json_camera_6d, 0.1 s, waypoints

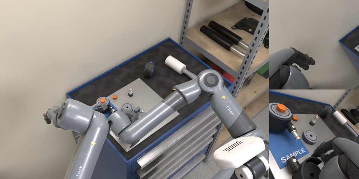R -39 164 1273, -5 65 76, 42 -68 61, 49, tips 17 2 124, 28 91 125, 6 44 74, -13 40 67. L -212 122 961, -3 65 76, 64 59 -48, 96, tips 17 13 122, 29 -106 123, 6 -107 125, -18 -107 121. Base. Camera 1100, 4 -65 -76
{"right": {"position": [-0.039, 0.164, 1.273], "rotation": [-0.907, -0.346, 0.241, 0.419, -0.676, 0.606], "gripper": 0.049, "thumb": [0.017, 0.002, 0.124], "index": [0.028, 0.091, 0.125], "middle": [0.006, 0.044, 0.074], "ring": [-0.013, 0.040, 0.067]}, "left": {"position": [-0.212, 0.122, 0.961], "rotation": [0.764, -0.471, 0.442, 0.645, 0.592, -0.483], "gripper": 0.096, "thumb": [0.017, 0.013, 0.122], "index": [0.029, -0.106, 0.123], "middle": [0.006, -0.107, 0.125], "ring": [-0.018, -0.107, 0.121]}, "base": [0.000, 0.000, 0.000]}

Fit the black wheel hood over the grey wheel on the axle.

{"right": {"position": [-0.039, 0.164, 1.273], "rotation": [-0.909, -0.342, 0.239, 0.414, -0.673, 0.612], "gripper": 0.038, "thumb": [0.017, 0.009, 0.124], "index": [0.027, 0.082, 0.125], "middle": [0.006, 0.044, 0.075], "ring": [-0.013, 0.041, 0.066]}, "left": {"position": [-0.212, 0.122, 0.961], "rotation": [0.764, -0.471, 0.442, 0.645, 0.593, -0.483], "gripper": 0.096, "thumb": [0.017, 0.013, 0.122], "index": [0.029, -0.106, 0.123], "middle": [0.006, -0.107, 0.125], "ring": [-0.018, -0.107, 0.121]}, "base": [0.000, 0.000, 0.000]}
